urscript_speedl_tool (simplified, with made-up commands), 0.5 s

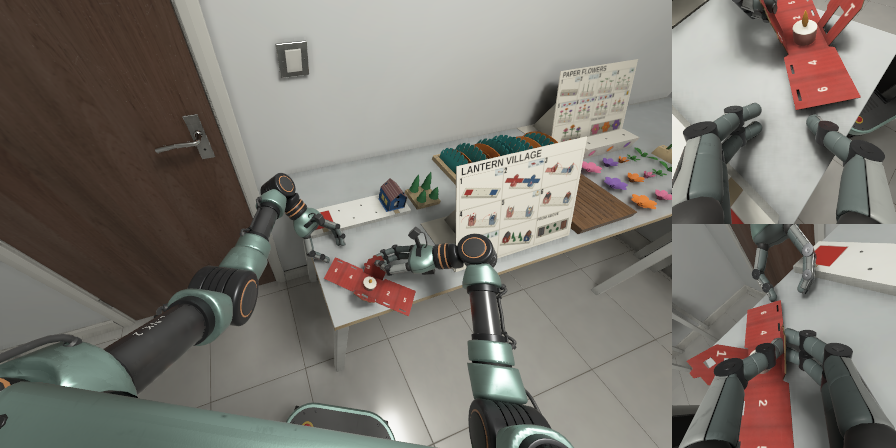R 119 601 369, -80 54 24, 44 26 86, 0, tips 0 -6 144, 12 6 146, -12 5 145. L -10 637 433, 61 72 -33, -59 14 -79, 49, tips 0 34 145, 12 -33 146, -12 -33 147. Base. Camera 657, 0 77 64, 100 0 0

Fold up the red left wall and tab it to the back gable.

right: speedl(in_tool([-0.003, -0.035, -0.005, -0.38, 0.08, -0.49]), a=5)
right: rq_move(255)
right: set_thumb([0.000, 0.000, 0.000])
right: set_index([0.000, 0.000, 0.000])
right: set_middle([0.000, 0.000, 0.000])
left: speedl(in_tool([0.034, 0.011, 0.029, 0.05, -0.01, -0.06]), a=5)
left: rq_move(152)
left: set_thumb([0.000, 0.002, 0.001])
left: set_index([0.000, 0.000, 0.000])
left: set_middle([0.000, 0.000, 0.000])
set_base([0.000, 0.000, 0.000])
